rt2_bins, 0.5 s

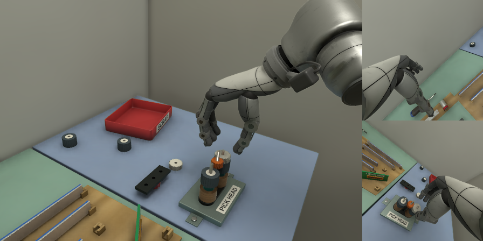R 514 -287 960, 2 0 -100, 98 19 2, 35, tips 14 25 134, 25 76 136, 7 76 136, -11 77 132. L 648 183 1101, 0 0 -100, -100 0 0, 104, tips 9 10 133, 25 -112 135, 6 -113 135, -11 -113 131. Base. Camera 302 77 1220, 57 -67 -48, -74 -67 5

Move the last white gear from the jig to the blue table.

0 127 128 114 128 128 127 168 128 128 128 128 128 128 128 128 128 128 128 128 128 128 128 128 128 128 0 128 128 128 128 128 128 128 128 128 128 128 128 128 128 128
